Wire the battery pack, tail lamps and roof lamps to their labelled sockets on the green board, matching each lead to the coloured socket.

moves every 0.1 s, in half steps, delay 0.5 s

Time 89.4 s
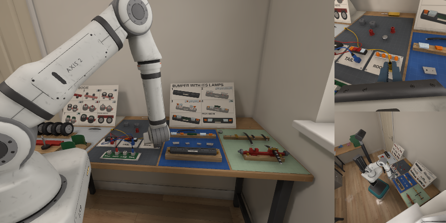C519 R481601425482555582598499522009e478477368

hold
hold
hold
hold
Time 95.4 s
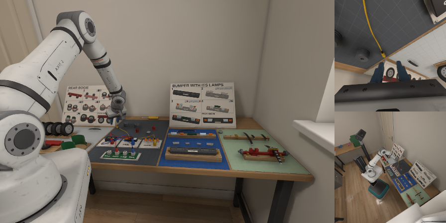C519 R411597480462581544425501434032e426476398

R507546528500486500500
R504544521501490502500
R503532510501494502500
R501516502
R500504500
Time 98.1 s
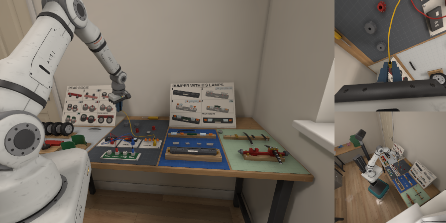C519 R426568476490595529446520418009e423462384

R491504372485482458500
R487514370485480458500
R485518370484480459500
R484524371484480459500
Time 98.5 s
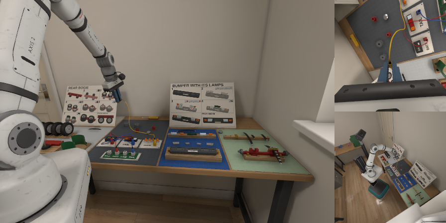C519 R430556455519596522464527411009e417450367

R486532377484480459500
R487548387482478460500
R488562403483476462500
R493572429484474463500
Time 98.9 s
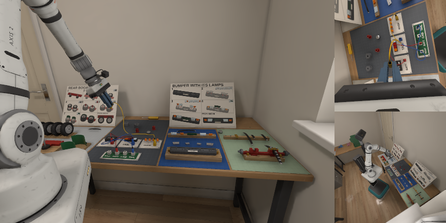C519 R426559428544588517486526404009e411444352

R498574456485472467500
R501568479487472471500
R501558493490472476500
R502550499492478484500
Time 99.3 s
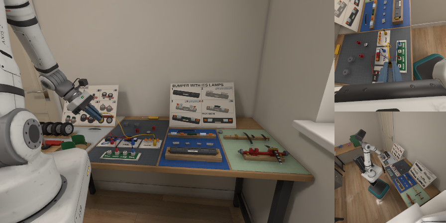C519 R423568407564575517506517402009e403444352

R501546502495486491500
R503542505
R504538507
R510530515500500500500
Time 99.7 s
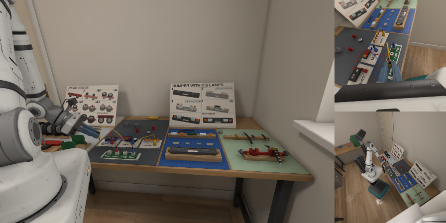C519 R423584401575561526531502405009e388455370

R514520522
R515510526
R515504524
R512500519
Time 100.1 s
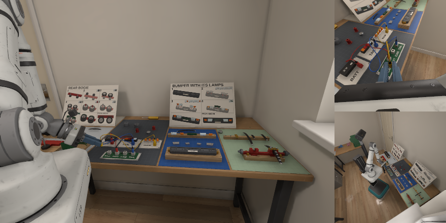C519 R423592402576559528535500406009e382465380

R506498512
R504498507
hold
hold
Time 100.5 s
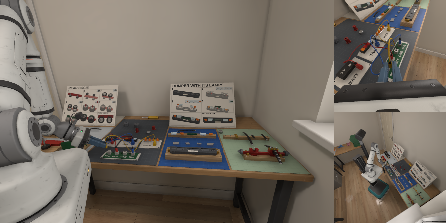C519 R427595408576559528535500406009e385468385

hold
R496504502
R496510505
R496516505501500497500
